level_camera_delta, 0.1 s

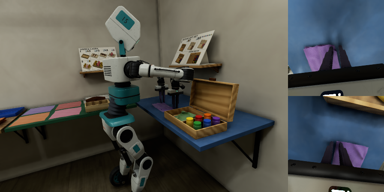R 241 415 1225, -3 100 5, -92 -1 -38, 20. L 156 416 1430, 2 100 -5, 93 0 38, 20. Base. Camera 1234, -2 23 97, 100 8 0

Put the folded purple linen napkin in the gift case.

R509499504500500500500 L509499504500500500500 B500500500
